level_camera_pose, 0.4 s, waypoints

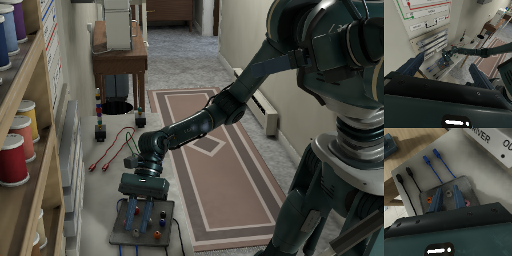R -121 690 901, -17 71 -69, -97 1 25, 25. L 148 233 731, -68 43 60, 69 9 72, 110. Base. Camera 719, 1 43 90, 100 -2 0
R470672475483571431403501525025 L537558433432543560569509572110 B500500500

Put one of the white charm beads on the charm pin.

R470674475483571431403500525025
